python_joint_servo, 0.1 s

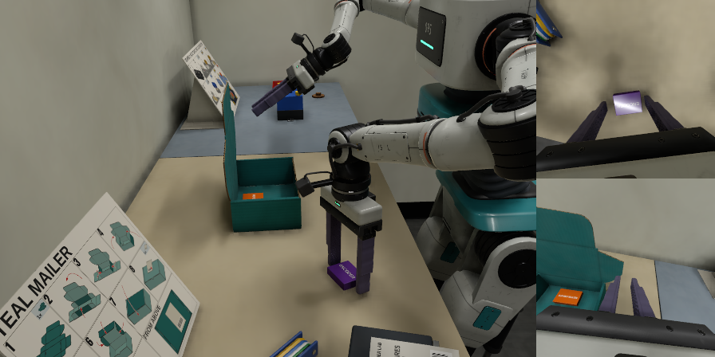R joints 110 54 -125 134 -154 64 -82, 530 -199 998, 82 6 -57, 8 -100 1, 25. L joints 78 70 -103 125 72 -73 86, 336 292 819, 0 0 -100, 46 -89 0, 86. Torso joints 376. Base. Camera 424 1029 1358, 7 -91 -42, -100 -5 -5
right.servo_j([1.918, 0.945, -2.173, 2.336, -2.693, 1.125, -1.426])
right.gripper.move(0.025)
left.servo_j([1.368, 1.220, -1.801, 2.189, 1.260, -1.275, 1.497])
left.gripper.move(0.086)
torso.move(0.376)
base.move(0.000, 0.000, 0.000)

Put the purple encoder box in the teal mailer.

right.servo_j([1.917, 0.944, -2.174, 2.336, -2.695, 1.126, -1.424])
left.servo_j([1.371, 1.216, -1.820, 2.185, 1.249, -1.260, 1.501])
